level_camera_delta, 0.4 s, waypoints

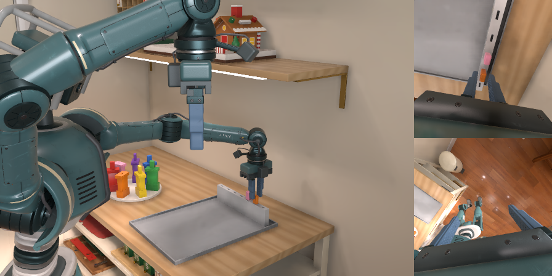R -18 197 703, 0 100 0, 1 0 -100, 110. L 168 633 1427, 0 100 0, 82 0 57, 24. Base. Camera 737, 0 28 96, 100 1 0

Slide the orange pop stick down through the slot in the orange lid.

R500500500 L500516500 B500500500
